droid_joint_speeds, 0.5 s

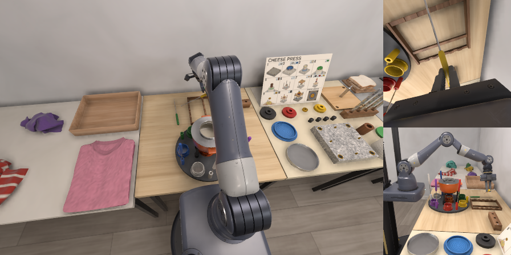R joints -3 62 48 -21 68 101, 689 -35 146, 7 -33 -94, 100 1 7, 12. Torso joints 549. Base. Head -7 54. Camera 14 145 764, 58 -7 -81, -12 -99 0

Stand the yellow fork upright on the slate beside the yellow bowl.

[-0.43, -0.23, 0.40, -0.95, 0.58, 0.63, 1.00, 0.000, 0.000, 0.000, 0.000, 0.00, 0.00]
